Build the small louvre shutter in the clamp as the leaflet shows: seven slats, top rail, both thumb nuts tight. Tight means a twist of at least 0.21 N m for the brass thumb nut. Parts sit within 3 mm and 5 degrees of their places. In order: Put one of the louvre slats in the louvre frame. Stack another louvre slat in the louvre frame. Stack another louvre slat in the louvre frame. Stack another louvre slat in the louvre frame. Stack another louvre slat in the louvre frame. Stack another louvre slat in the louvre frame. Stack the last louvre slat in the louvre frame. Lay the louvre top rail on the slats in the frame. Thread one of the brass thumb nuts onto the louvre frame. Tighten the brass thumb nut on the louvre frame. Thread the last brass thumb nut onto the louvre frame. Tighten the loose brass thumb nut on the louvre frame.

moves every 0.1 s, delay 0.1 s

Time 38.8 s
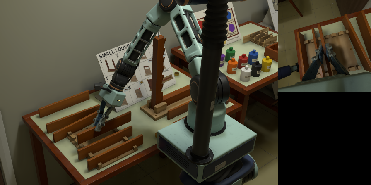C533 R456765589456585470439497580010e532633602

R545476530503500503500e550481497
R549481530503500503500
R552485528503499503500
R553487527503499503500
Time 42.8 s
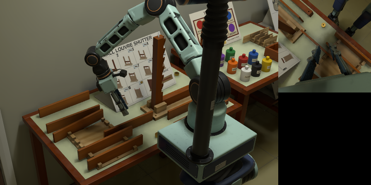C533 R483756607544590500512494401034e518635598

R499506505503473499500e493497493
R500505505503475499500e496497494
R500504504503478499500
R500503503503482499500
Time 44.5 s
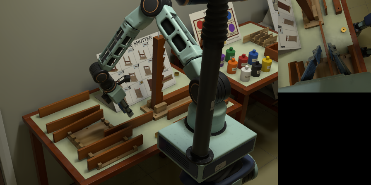C533 R487765613539587530562499422025e514635594

R516529512e500518513
R513526510e499518512
R510521507e498514508
R506515505e499510505
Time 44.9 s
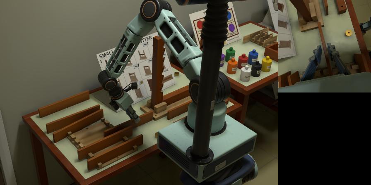C533 R495777619539587530562499421025e514642600

R503509503
hold
hold
R500499500501500500475
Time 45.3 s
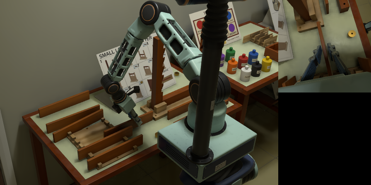C533 R496782620539587530562499421025e514645601

R500500500
hold
hold
hold
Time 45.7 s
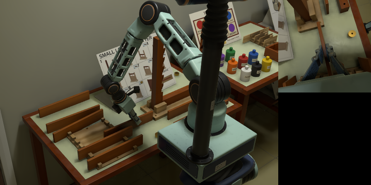C533 R496782620539587531562500421011e514645601

hold
R500495500
R501487500
R503475500500502501500
R508465501501506501500
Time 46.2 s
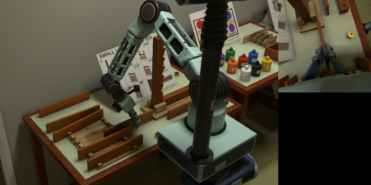C533 R497779621539587531562500422010e514643600

R518458504503510501500
R528457506504512502500e530464488
R540461511505512502500e535464487
R549468517506510502500e535468485
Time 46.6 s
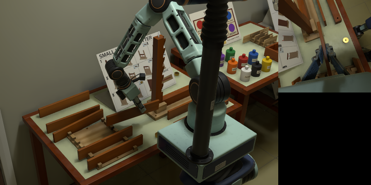C533 R504762622539587530552505415010e524629595

R553477523507505502500e533473485
R556484528507501502500e532477487
R556491531506497502500e529483490
R554495534506494502500e527489493
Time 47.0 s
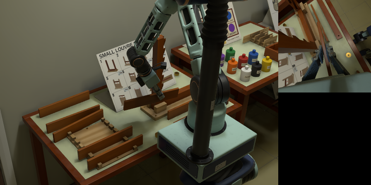C533 R527752631539585535544516412010e539616589

R552498538507492502500e527494498
R549500541507491502500
R546501545506492502500
R542501547506493503500
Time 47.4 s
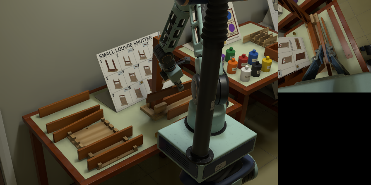C533 R550750647532583546553525419010e551613588

R535501544506494502500
R527501539505495502500
R517500529
R509500518502499501500
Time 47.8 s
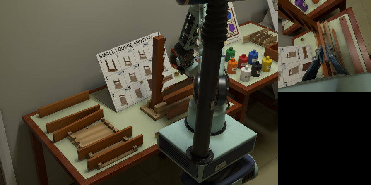C533 R566751666525580555559533426010e562616592

R503499509
hold
R499499500501500500500
hold
